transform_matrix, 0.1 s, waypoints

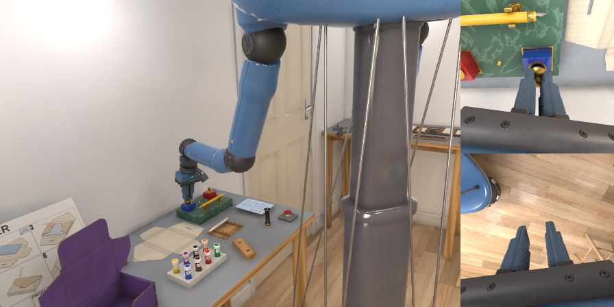R 489 -371 136, 0 0 -100, 90 -43 0, 26. L 557 390 92, 23 9 -97, -36 93 0, 11. Base. Camera -845 575 697, 92 -25 -30, -28 -96 -7
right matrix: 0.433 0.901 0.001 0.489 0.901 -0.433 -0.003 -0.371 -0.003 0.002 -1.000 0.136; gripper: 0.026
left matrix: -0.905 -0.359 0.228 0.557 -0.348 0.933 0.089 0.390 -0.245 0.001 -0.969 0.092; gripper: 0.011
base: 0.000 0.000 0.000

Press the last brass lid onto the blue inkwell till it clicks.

right matrix: 0.433 0.901 0.001 0.489 0.901 -0.433 -0.004 -0.372 -0.003 0.002 -1.000 0.136
left matrix: -0.905 -0.365 0.218 0.557 -0.353 0.931 0.092 0.390 -0.237 0.007 -0.972 0.073; gripper: 0.000
base: 0.000 0.000 -0.001
